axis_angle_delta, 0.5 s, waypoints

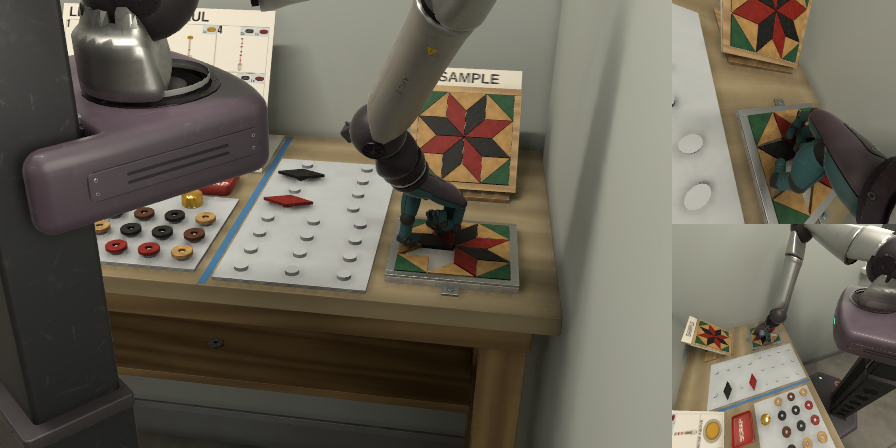R 500 9 7, -2 0 -100, 99 -12 -2, 20, tips 17 22 106, 17 71 107, 6 44 68, -10 42 60, -21 40 55. Base. Camera -315 -735 608, 57 68 -46, 76 -65 0

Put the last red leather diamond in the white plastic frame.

position: 0.6 -0.1 0.0; gripper: 2.1; thumb: 0.0 -0.1 0.0; index: 0.0 0.1 0.0; middle: 0.0 0.0 0.5; ring: 0.0 0.0 0.4; little: 0.0 0.0 0.3
base: 0.0 0.0 0.0
